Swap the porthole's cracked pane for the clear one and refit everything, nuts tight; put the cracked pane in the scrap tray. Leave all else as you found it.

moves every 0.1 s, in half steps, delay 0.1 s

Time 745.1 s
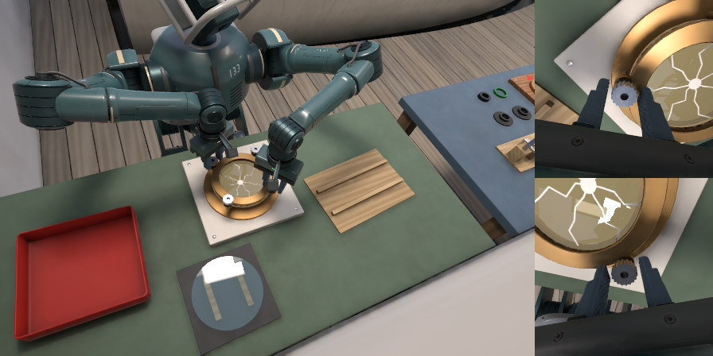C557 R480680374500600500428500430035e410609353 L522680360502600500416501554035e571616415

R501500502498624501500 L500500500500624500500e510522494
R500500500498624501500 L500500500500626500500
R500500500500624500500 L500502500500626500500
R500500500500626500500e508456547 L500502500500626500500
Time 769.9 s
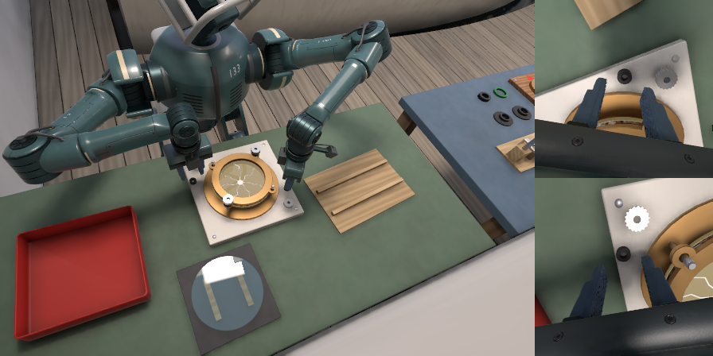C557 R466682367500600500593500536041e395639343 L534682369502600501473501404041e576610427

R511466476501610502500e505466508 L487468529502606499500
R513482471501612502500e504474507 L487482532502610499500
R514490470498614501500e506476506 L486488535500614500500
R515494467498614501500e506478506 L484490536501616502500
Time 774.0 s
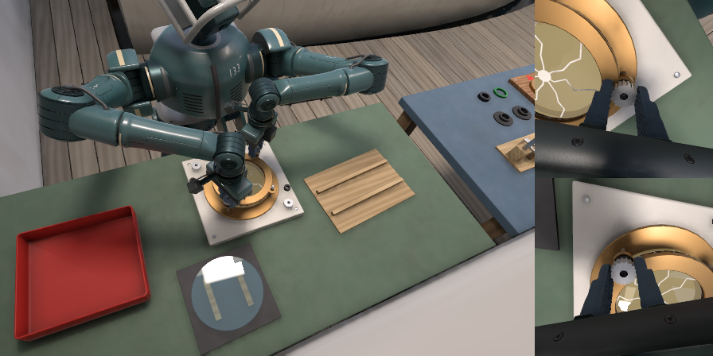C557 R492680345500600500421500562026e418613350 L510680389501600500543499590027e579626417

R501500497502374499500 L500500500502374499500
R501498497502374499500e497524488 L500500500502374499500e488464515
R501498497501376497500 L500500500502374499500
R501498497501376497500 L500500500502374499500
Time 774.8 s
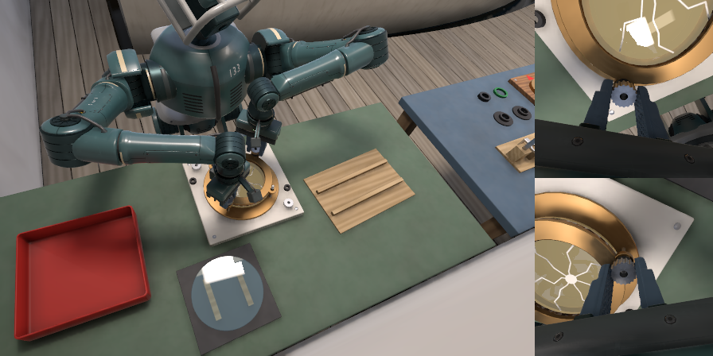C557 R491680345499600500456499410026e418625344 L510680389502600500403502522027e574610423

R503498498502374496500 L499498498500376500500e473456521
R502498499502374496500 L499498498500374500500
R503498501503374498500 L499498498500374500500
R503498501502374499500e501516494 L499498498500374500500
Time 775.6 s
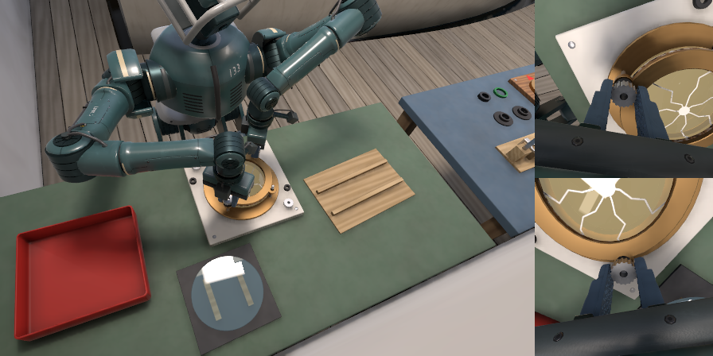C557 R492680345500600499597500476026e418633341 L510680390502600501499501400027e561594432

R501498502502384499500e501512497 L498498497500386500500e416446536
R501498502502422499500 L498498497498424501500e421454532
R500498500502466499500 L500498496497468499500
hold
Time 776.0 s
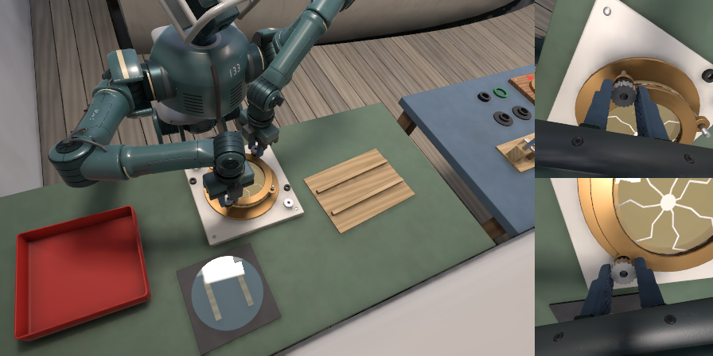C557 R492680345500600499587500549026e418636341 L510680390501600502568500427027e547584438

hold
L500500500500500500500
hold
hold
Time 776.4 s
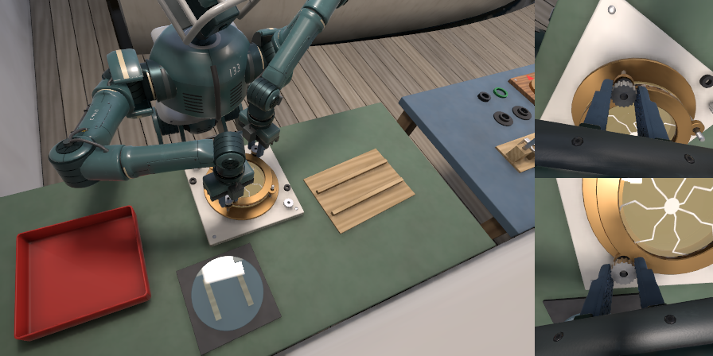C557 R492680345500600500585500552026e418636341 L510680390501600502571501429027e546584439

hold
R500498500502528499510 L499500498500528500510
R500498500500558500509 L498498497500558500508
R500498500500590500500 L498498497498590501500
R500502500500610500500 L499500498500612500500
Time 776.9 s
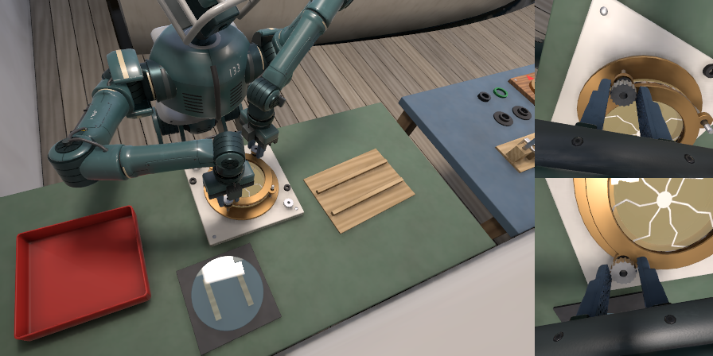C557 R492679345500600499594500535035e418635341 L510680389501600502556501417035e549585438

R500502500500622500500 L501500502499622498500
R500500500501626502500e497478507 L500500500499626498500
R498500501501626502500 L501500502500626500500
R500500500500626500500 L500502500500624500500
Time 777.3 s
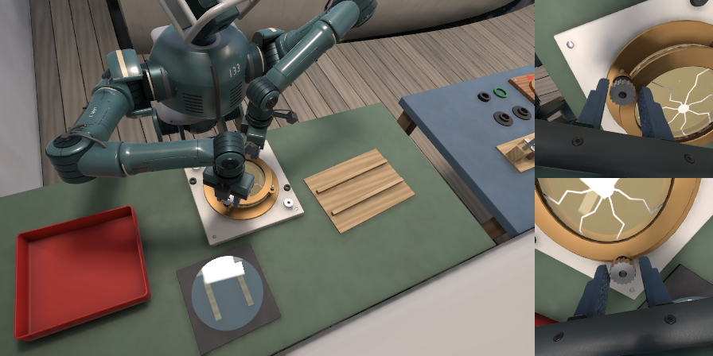C557 R492680345500600500589500455035e418632342 L510680389502600501476501403035e560593433

R501500502500626500500 L502500499500624500500
R500500500500626500500 L500500500500626500500e533540477
R500500500500626500500 L500500500500626500500
R500500500501626502500e499472510 L498502501500624500500
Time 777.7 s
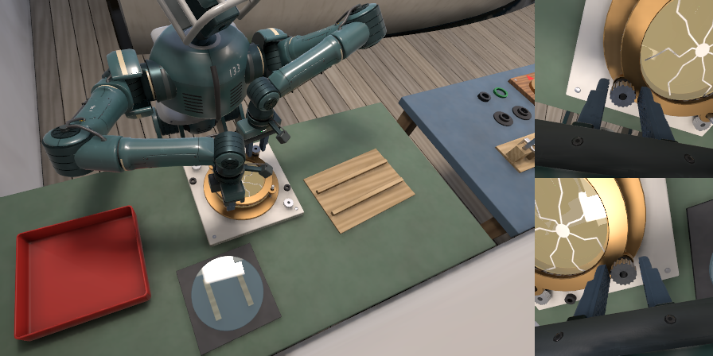C557 R492680345500600500521500402035e417629343 L510680389502600501409502458035e569602428

R500500500501624502500 L500502500500624500500
R500500500499624503500 L501500502500624500500e520536483
R500500500498626501500 L501500502500626500500
R500500500498626501500 L500500500500624500500
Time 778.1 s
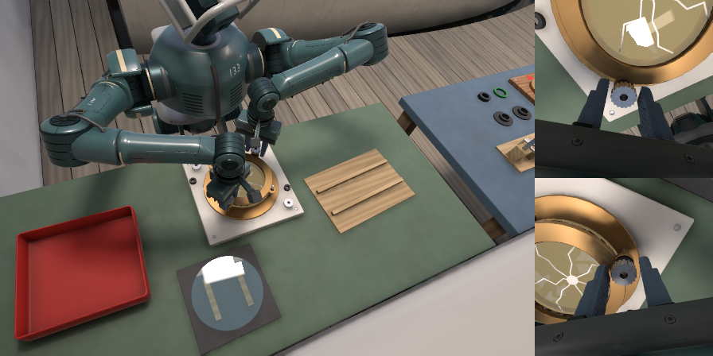C557 R492680345500600500437500422035e417623345 L510680389502600501410501544035e574610423

R500500500500624500500 L500502500500624500500e514536484
R500500500501626502500 L500500500500626500500
R500498500500624500500e503468517 L498500501500624500500
R501500502498626501500 L500500500501626502500
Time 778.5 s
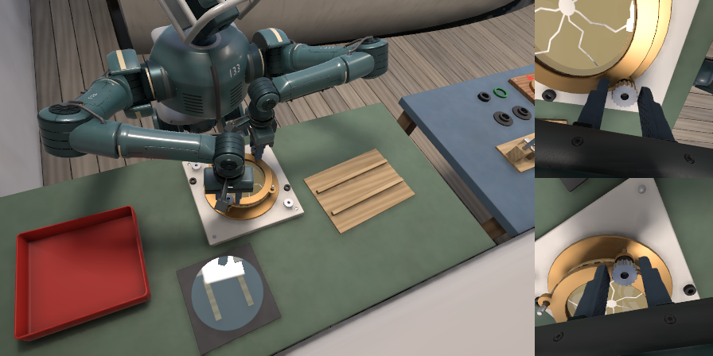C557 R492680345500600500400500500035e418619347 L510680389502600500478500598035e577618420

R499500503499624503500 L500500500501624502500e509532488
R500500500501626502500 L500502500498626501500
R499500498500626500500 L500500500498624501500
R500500500500618500500 L501500502500618500500e504528488
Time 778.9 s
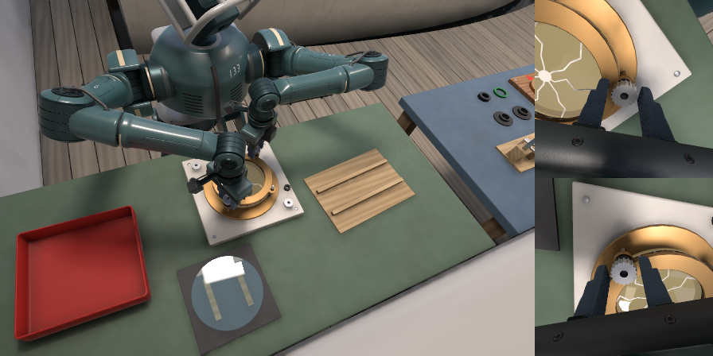C557 R492680345500600500437500578035e419612351 L510680389501600500562499578035e579625417

R501500502500576500500 L500500500500576500500
R500500500500530500500 L500502500500530500500
hold
L500500500
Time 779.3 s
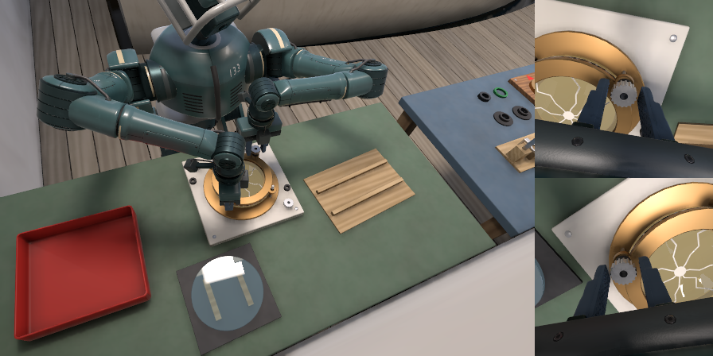C557 R492680345501600500489500599035e419608353 L510680389501600500594499533035e579629415

R500500500500496500484 L500500500500496500484
R500500500500474500500 L500500500500474500500
R500500500500444500500 L500500500500446500500
R500500500500412500500 L500500500502412499500
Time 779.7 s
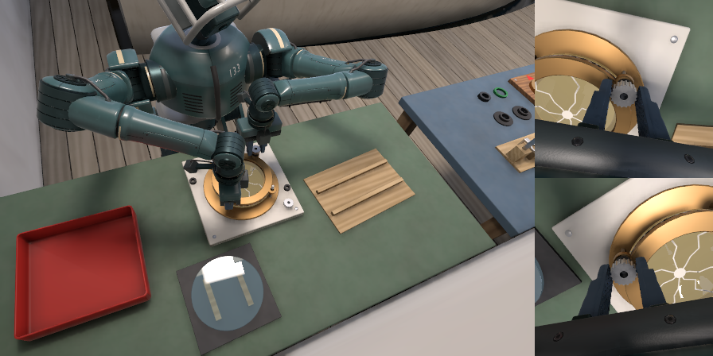C557 R492680345500600500482500598027e419609353 L510680389501600500592499539028e579629415

R500500500500390500500 L500500500502388499500e494466513
R500500500502378499500 L500500500500378500500
R500500500502376499490e495526484 L500500500499376498490
R500500500502374499500 L500500500502376499500
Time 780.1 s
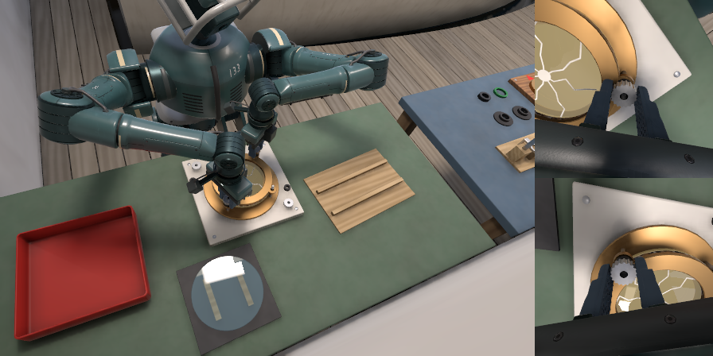C557 R492680345500600500422500562027e418614349 L510680389501600501543499590027e579623418

R500500500499374498500 L498500501500376500500e488464515
R502500499501376497500 L500500500500374500500
R502500499502376499500 L500500500502374499500e484460517
R502500499501374497500 L499500498502376499500
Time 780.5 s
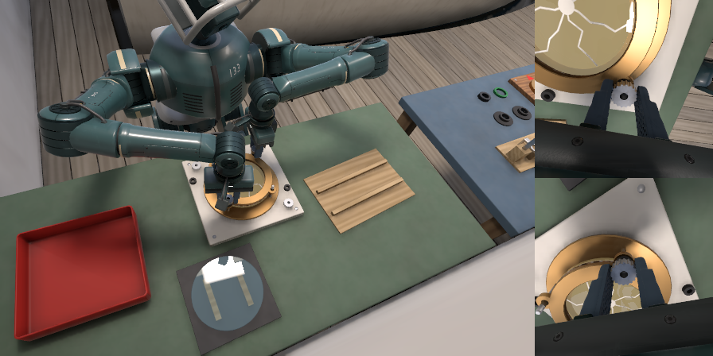C557 R492680345499600500402499478027e418620346 L510680389501600500456500590027e577616421

R502500499501374497500e496522490 L499500498500376500500
R502500499501374497500 L499500498500374500500
R502500499502374499500 L499500498500372500500e475458520
R502500499502376499500 L499500498500376500500
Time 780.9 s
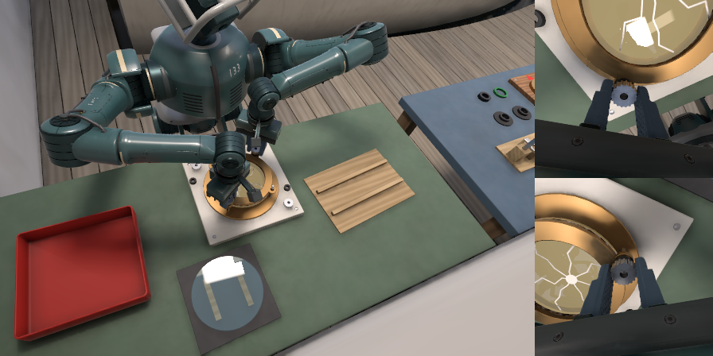C557 R492680345499600499456499410027e417625344 L510680390501600501403501522027e573608424

R502500499502374499500 L499500498500376500500
R502500499503374498500e499518494 L499502498500376500500e466456521
R502500499503374498500 L499502498500374500500
R502500499502376499500 L499502498500376500500
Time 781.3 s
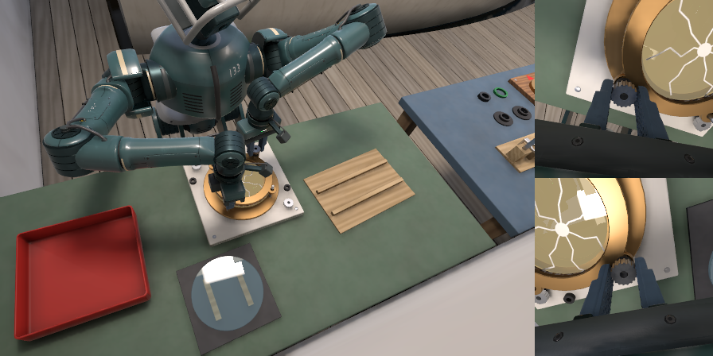C557 R492680345499600499543499410027e417630342 L510680390502600501422502438027e567600429

R500500500502374499500 L499502498500374500500
R500500500502374499500 L499502498500376500500
R500500500502374499500e501512497 L499502498500376500500e443456526
R500500500502376499500 L499502498500376500500
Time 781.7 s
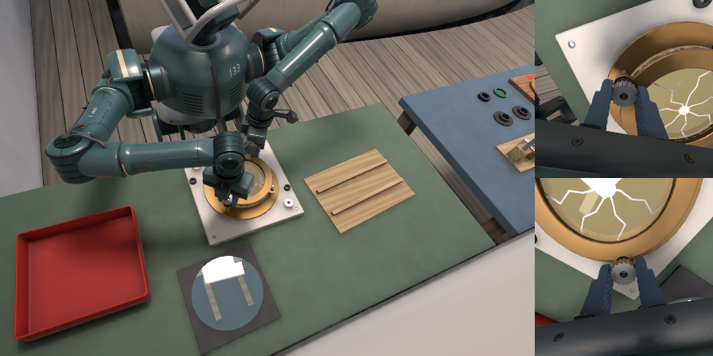C557 R492680345500600500597500477027e418634341 L510680390501600501499501400027e558591434

R500500500499382498500 L499502498500384500500e430460527
R500500500499424498500 L499502498500424500500
R500500500502470499500
hold
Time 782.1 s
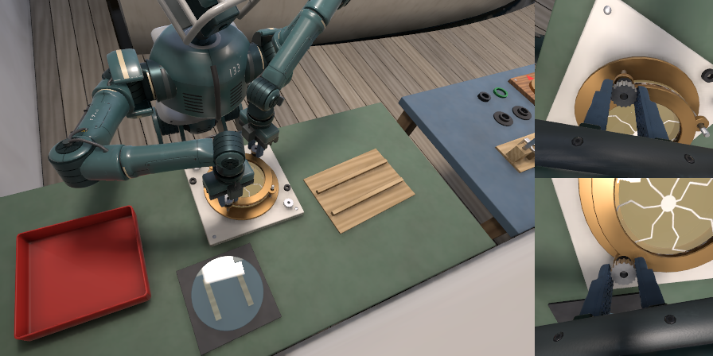C557 R492680345500600499587500550027e418636341 L510680390501600501568500427027e546584439

hold
L500500500500500500500
hold
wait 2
R500500500500526500510 L499502498500528500510
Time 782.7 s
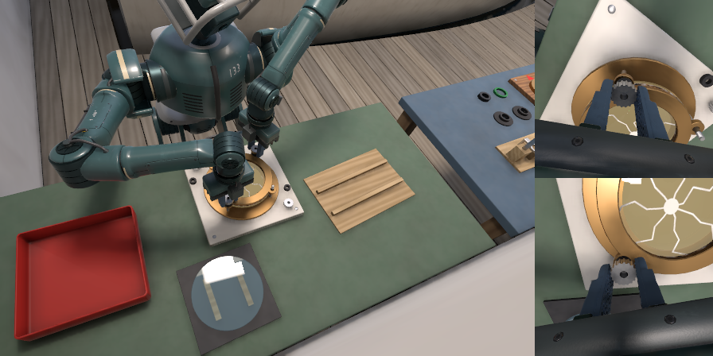C557 R492680345500600500585500552027e418636341 L510680390501600501570500429027e546583439

R500500500500556500508 L499502498500558500509
R500500500500590500500 L499502498500590500500
R500500500500612500500 L501500502500612500500
R500500500500622500500 L501500502500622500500
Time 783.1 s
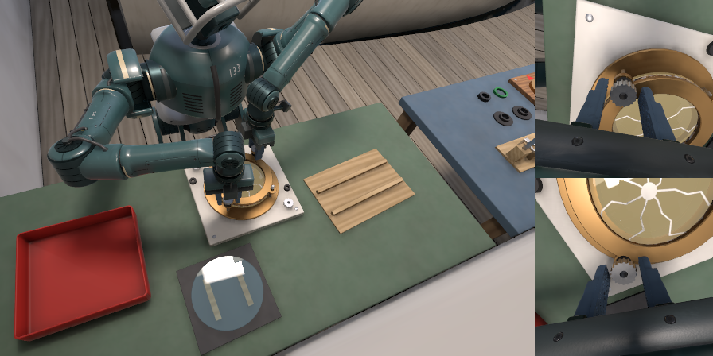C557 R492680345500600499600500508035e418635341 L510680389501600501530501405037e551586436

R500500500500624500500e497478507 L500500500500624500500
R500500500500626500500 L500500500500626500500
R500500500501624502500 L500500500500624500500
R500500500501626502500 L500500500500624500500
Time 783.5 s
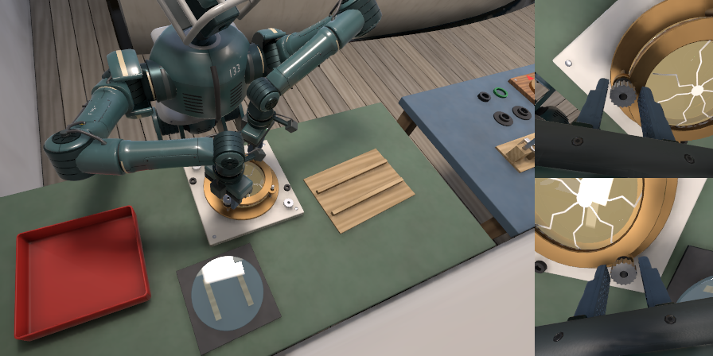C557 R492680345500600499569500428035e417631342 L510680389501600501445502417036e563595431

R500500500500626500500 L500500500500624500500e531538478
R500500500498624501500 L500500500500624500500
R500500500500624500500e499472510 L500500500500624500500
R500500500500626500500 L500500500498624501500
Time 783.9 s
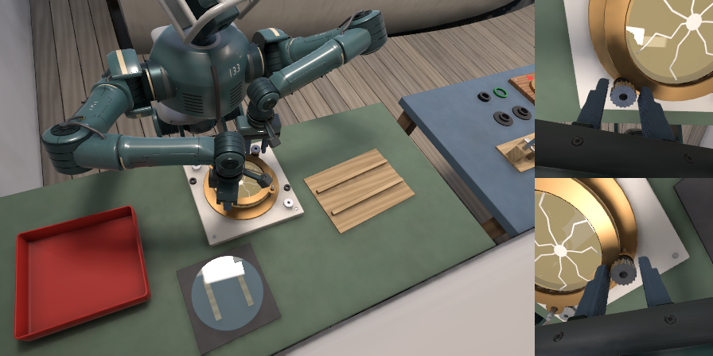C557 R492680345500600500488500401035e417628343 L510680389502600501401502490036e570604426

R500500500500626500500 L500500500498626501500e523538484
R501500502501624502500 L500500500500624500500
R500500500499626503500 L500500500500624500500
R500500500498628501500 L500502500500626500500e514534484
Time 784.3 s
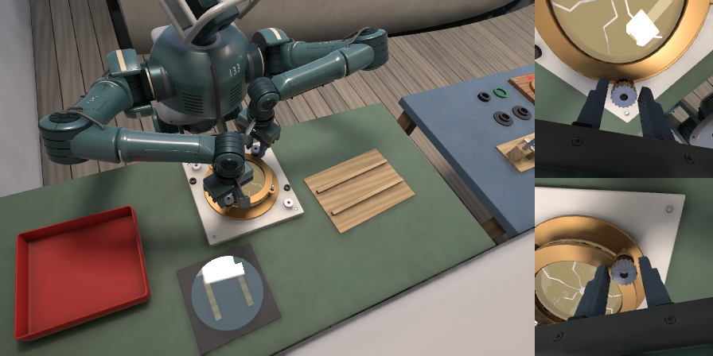C557 R492680345500600501415500447035e417623345 L510680389502600501430501571036e575612422

R500500500498626501500 L501502502500626500500
R500500500500626500500 L501500502500626500500
R500500500501626502500e503470517 L500500500500626500500e510534486
R500500500500624500500 L500500500500624500500
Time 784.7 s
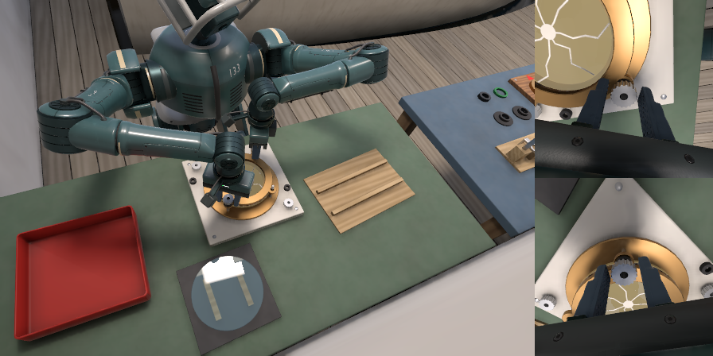C557 R492680345500600500406500534035e418618347 L510680389501600500512499599036e578620419

R500498500498624501500 L498500501500624500500
R500500500501624502500 L500500500501624502500e505532485
R500500500501618502500 L500500500501618502500
R500500500500576500500 L502500499500576500500
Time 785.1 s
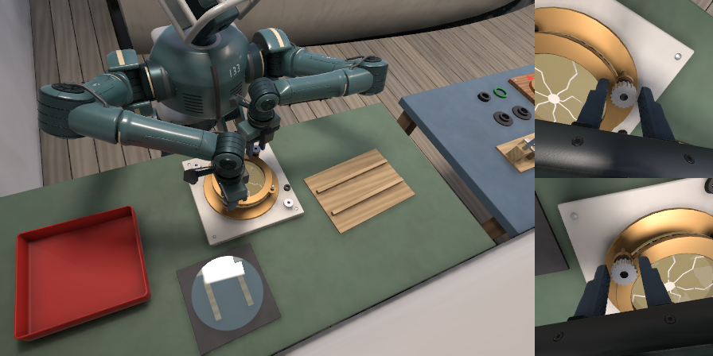C557 R492680345500600501467499594035e419611351 L510680389501600501584499554036e579627416

R500500500500530500500 L500500500500530500500
hold
hold
R500500500500474500484 L500500500500474500484
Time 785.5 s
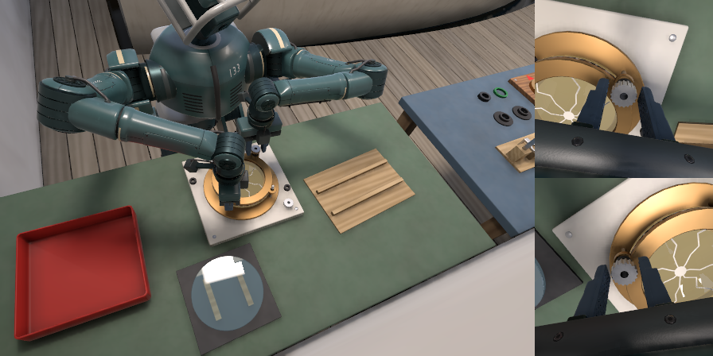C557 R492679345500600501489499599035e419609353 L510680389501600501594499533036e579629415

R500500500500444500500 L500500500500444500500
R500500500499410498500 L500500500500410500500e496472512
R500500500499388498500 L500500500500388500500
R500500500500378500500 L500500500500378500500
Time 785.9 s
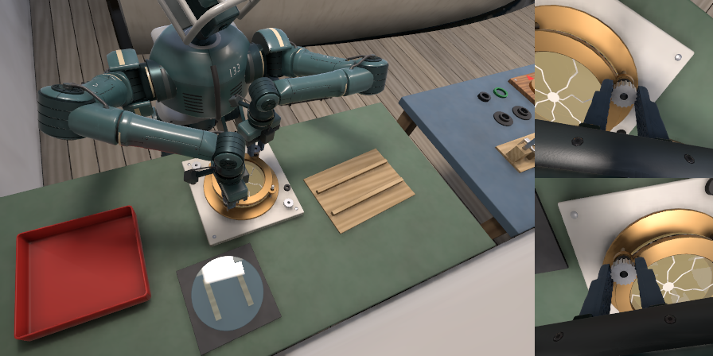C557 R492679345500600500446500584027e419612351 L510680389501600501570499572027e579627416

R499500498500376500500e496526486 L500500500502376499500e491466515
R499500498501374497500 L500502500502376499490
R499500498502374499500 L500502500502374499500
R501500497502376499500 L500502500502376499500e485462514
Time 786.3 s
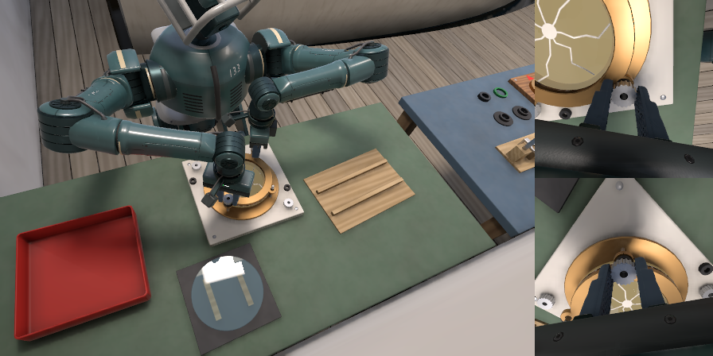C557 R492679345500600500401500511027e418618348 L510680389501600500489500599027e578620419

R501500497499376498500 L500502500502374499500
R501500497501374497500 L500502500502374499500
R501500497501374497500e497520492 L499502498502376499500e479462515
R502500499501374497500 L499502498502374499500
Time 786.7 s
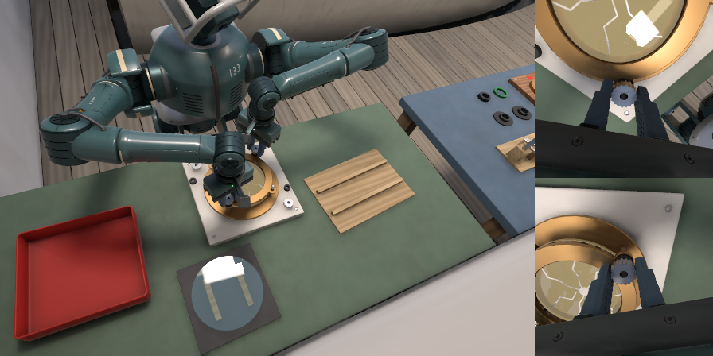C557 R492679345499600500429500430027e417624345 L510680389501600500416501554027e575612423

R502500499501374497500 L499502498500374500500
R502500499501374497500 L499502498500374500500e474458519
R502500499501374497500 L499502498500376500500
R502500499502374499500 L499502498500374500500
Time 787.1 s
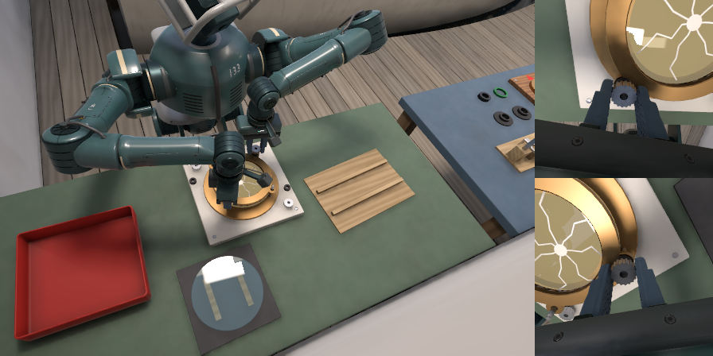C557 R492679345500600499510499401027e417628343 L510680390502600501405502467027e570604427

R502500499502374499500e501516494 L499502498500376500500e462458522
R502500499502376499500 L499502498500376500500
R502500499502374499500 L499502498500374500500
R502500499502372499500 L499502498500374500500
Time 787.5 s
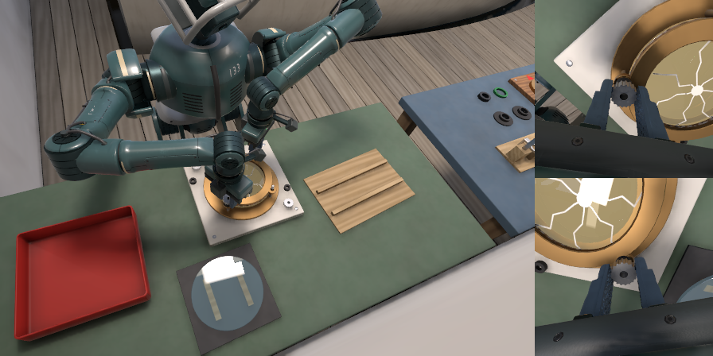C557 R492679345500600500584500445027e418632342 L510680390502600501466502406027e563595431

R502500499502374499500 L499504498500376500500
R500500500501376497500e501512497 L499504498500376500500
R500500500499382498500 L499504498498382501500e428460528
R500500500500422500500 L499504498498424501500
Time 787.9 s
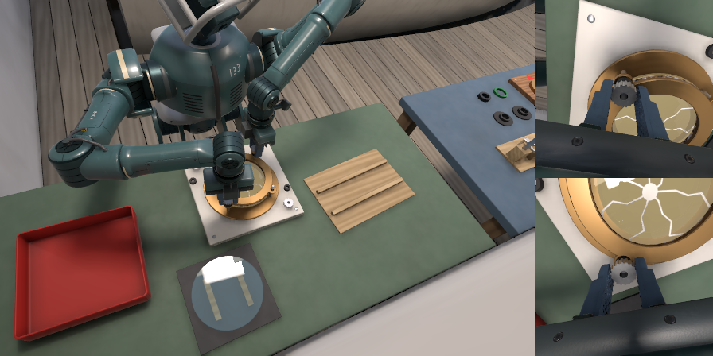C557 R492679345500600500595500531027e418636341 L510680390502600501552500414027e553587436

L499504498500470500500
R500500500500494500500
hold
hold
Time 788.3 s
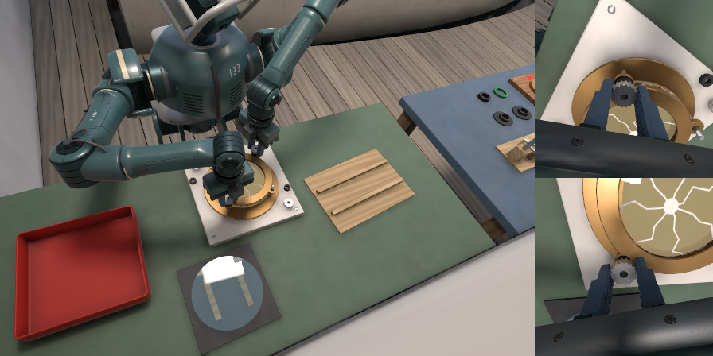C557 R492679345500600500585500552027e418637341 L510680390501600501570500429027e546583439

L500500500500500500500
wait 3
R500500500500528500510 L499502498500528500510
R500500500500558500508 L499504498500560500508
R500500500500588500500 L500502500500590500500
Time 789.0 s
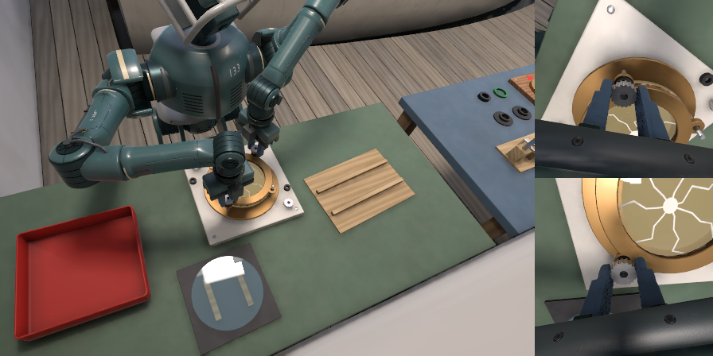C557 R492679345500600500589500546027e418636341 L510680390501600501566500425032e547584439

R500500500500610500500 L498500501500610500500
R500500500500622500500 L498500501500622500500
R500500500500624500500e497478507 L500500500500624500500
R500500500500626500500 L502500499500626500500
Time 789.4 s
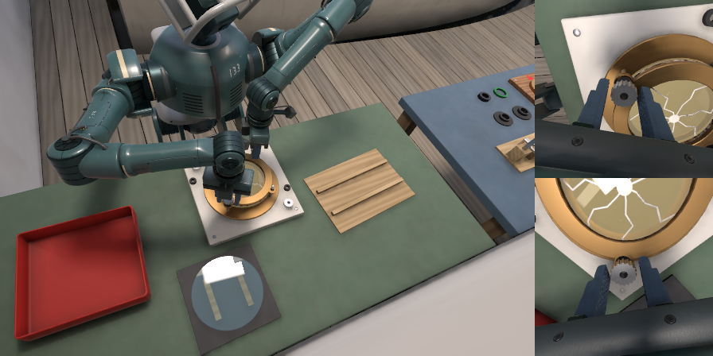C557 R492679345500600500597500476035e418634341 L509680390501600501498501400035e557590434

R500500500501626502500 L500500500500624500500
R500500500501628502500 L500500500500624500500
R500500500500626500500 L500500500499624498500e531538478
R500500500498624501500 L500500500500624500500
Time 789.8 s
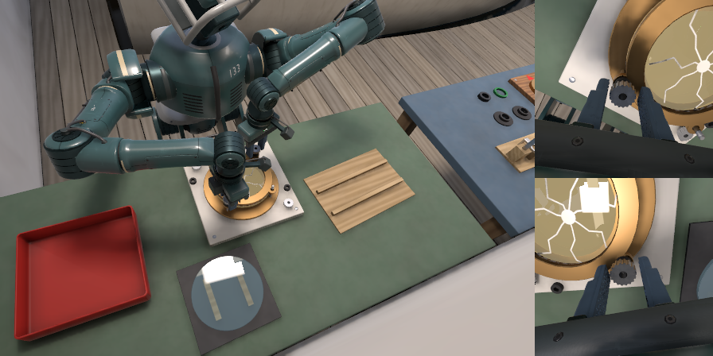C557 R492679345500600500541500409035e418630342 L509680389501600501421502439035e567600429

R500500500500626500500e499474510 L500500500500626500500e525536480
R500500500500626500500 L500500500500626500500
R500500500500626500500 L501500502500626500500
R500500500501626502500 L500500500500624500500
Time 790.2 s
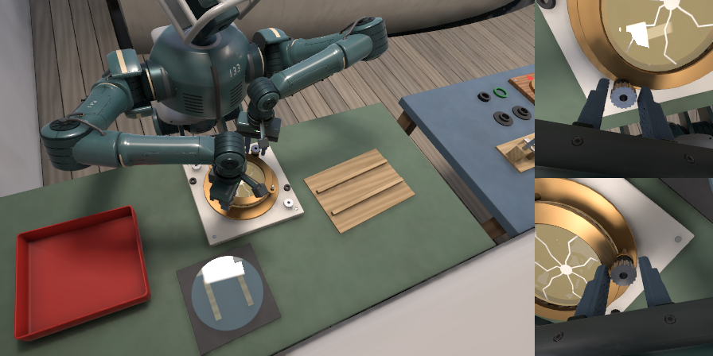C557 R492679345500600500455500410035e417625344 L510680389502600501403502523035e573608424

R502500499501626502500e503472512 L500500500500624500500e517536485
R500500500499624503500 L500500500500624500500
R498498501498624501500 L498500501501626502500e512532485
R500500500498624501500 L500500500501624502500
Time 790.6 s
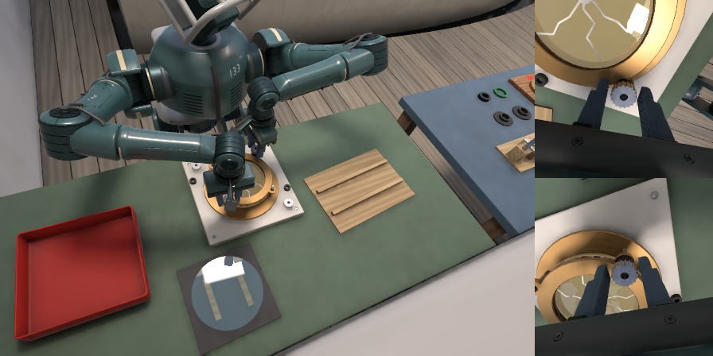C557 R492679345500600500402500479035e418620346 L510680389502600500457501590035e576616421

R501500502500626500500 L500500500498626501500
R501500502500626500500 L500500500498626501500
R500500500501626502500 L500500500500626500500e506530487
R500500500501624502500 L500500500500624500500
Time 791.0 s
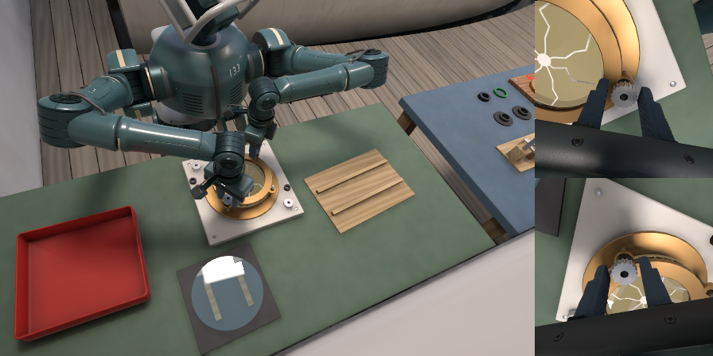C557 R492679345500600500422500563035e418615349 L510680389501600500544500590035e579624417

R500500500498618501500 L500500500500618500500
R500500500498576501500 L500500500500576500500
R500500500500530500500
hold
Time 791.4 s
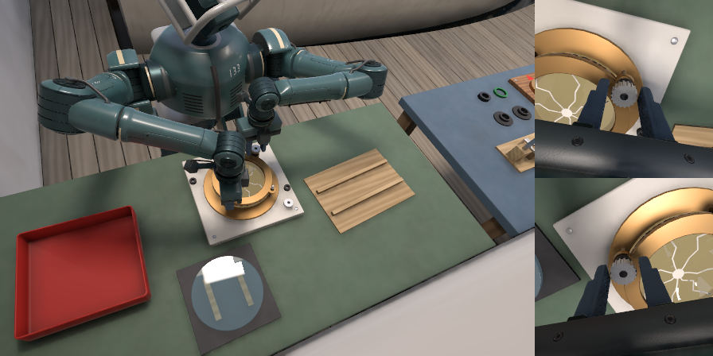C557 R492679345500600500487500599035e419609353 L510679389501600500594499535035e579630415

hold
R500500500500472500484e499502498 L500500500500474500484e499488506
R500500500500442500500 L500500500500444500500
R500500500500410500500 L500500500500410500500
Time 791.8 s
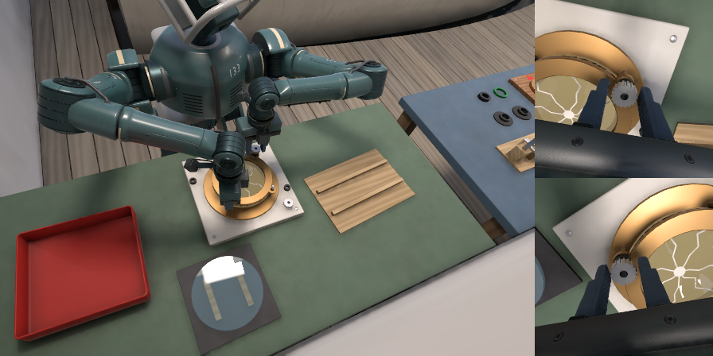C557 R492679345500600500483500599029e419610353 L509680389501600500592499538030e579629415

R500500500502390499500 L498500501500388500500e494468513
R500500500502378499500 L498500501500378500500
R499500498502374499500 L498500501500374500500
R499500498501374497490 L498500501500374500490e491464515
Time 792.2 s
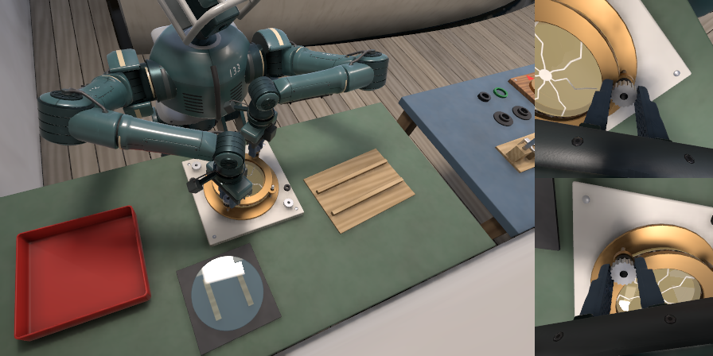C557 R492679345500600500422500562026e418615349 L510680389501600500543499590027e578623418

R499500498501374497500 L498500501500374500500
R501500497499374498500e498520489 L497500499500374500500e487462517
R501500497499376498500 L497500499500376500500
R501500497501374497500 L497500499501374502500e483460518
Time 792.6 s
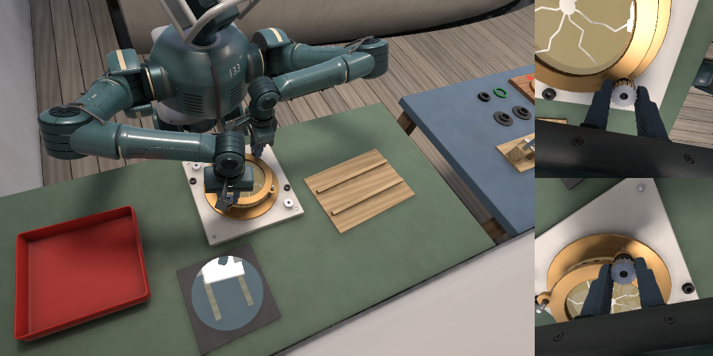C557 R492679345499600500402499478026e417621346 L510680389502600500457501590027e576616421

R502500499501376497500 L499500498501376502500
R502500499501374497500 L499502498500376500500
R502500499501374497500 L499502498500376500500e476460518
R502500499501374497500 L499502498500374500500
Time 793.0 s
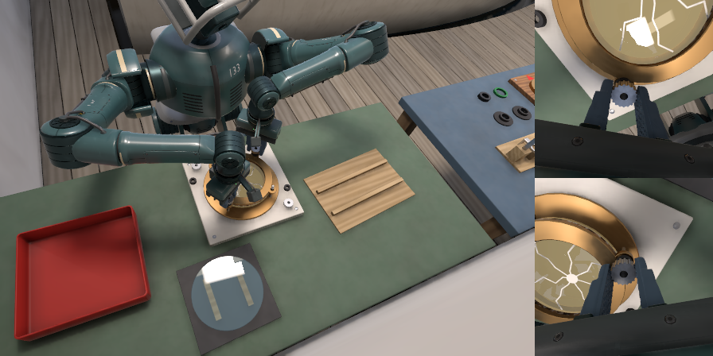C557 R492679345499600500456499410026e417626344 L510680390502600500403502523027e573608424

R502500499502374499500e499518494 L499502498500374500500
R502500499502374499500 L499502498500374500500
R502500499502374499500 L499502498500376500500e461456524
R502500499502376499500 L499502498500376500500
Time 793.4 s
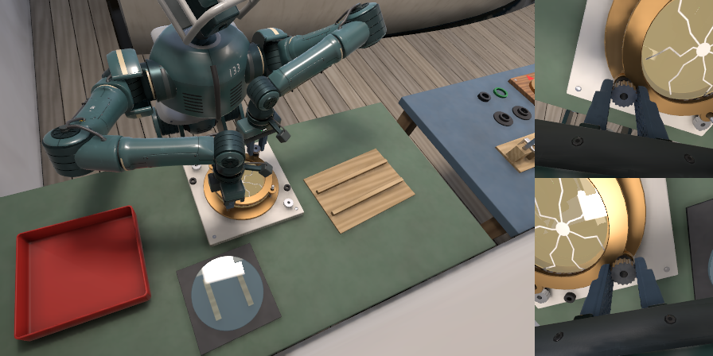C557 R492679345500600499543499410026e417630342 L510680390502600501421502438027e567600429

R501500502502376499500 L499502498500376500500
R500500500502374499500e502514496 L499502498500374500500
R500500500500372500500 L499502498498374501500
R500500500500374500500 L499502498498374501500
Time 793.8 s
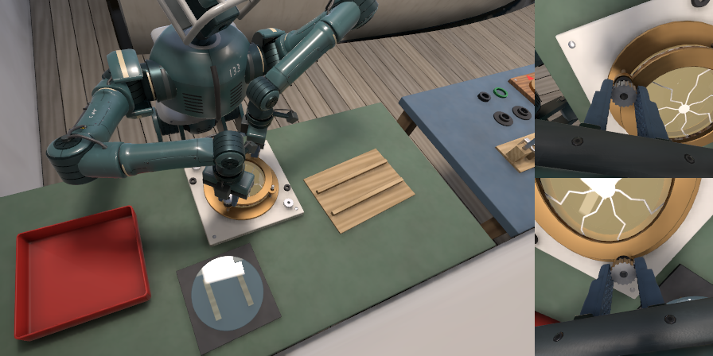C557 R492679345500600500597500476026e418634341 L510680390502600501499501400027e558591434

R500500500500384500500 L499502498500386500500e431460526
R500496500502424499500 L499498498500426500500
R500492500 L499494498500470500500
hold
